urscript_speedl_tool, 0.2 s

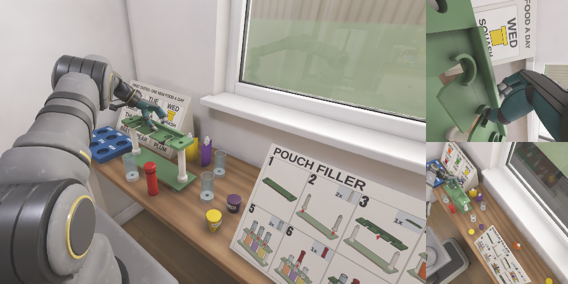R -187 353 703, 44 83 -35, 60 2 80, 24, tips 13 20 104, 17 57 105, 3 57 105. Base. Camera 532, 2 51 86, 100 -4 0

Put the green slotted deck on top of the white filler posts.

speedl(in_tool([0.020, 0.001, 0.031, 0.00, -0.02, 0.01]), a=5)
rq_move(224)
set_thumb([0.000, 0.000, 0.000])
set_index([0.000, 0.000, 0.000])
set_middle([0.000, 0.000, 0.000])
set_base([0.000, 0.000, 0.00])
